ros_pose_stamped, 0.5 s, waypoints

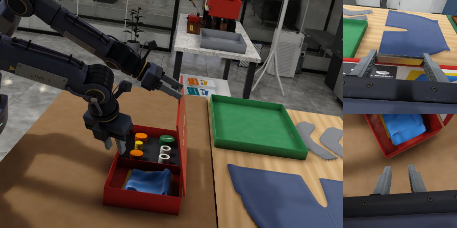R 606 -207 1062, 17 42 -89, 93 -37 0, 30. L 748 89 1134, 92 1 -38, 1 -100 0, 80. Base. Camera 740 -1133 1573, 0 92 -39, 99 6 13
right_pose: {position: {x: 0.6055, y: -0.2071, z: 1.0622}, orientation: {x: -0.803, y: -0.548, z: -0.194, w: 0.130}}
right_gripper: {position: 0.0297}
left_pose: {position: {x: 0.7484, y: 0.0892, z: 1.1338}, orientation: {x: -0.831, y: -0.005, z: -0.556, w: 0.004}}
left_gripper: {position: 0.0799}
base: {forward: 0.0000, left: 0.0000, turn_left: 0.000}

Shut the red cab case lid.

right_pose: {position: {x: 0.6053, y: -0.2070, z: 1.0623}, orientation: {x: -0.804, y: -0.548, z: -0.194, w: 0.130}}
left_pose: {position: {x: 0.6434, y: 0.0882, z: 1.0817}, orientation: {x: -0.854, y: -0.005, z: -0.520, w: 0.004}}
left_gripper: {position: 0.0748}
base: {forward: -0.0001, left: -0.0001, turn_left: 0.000}
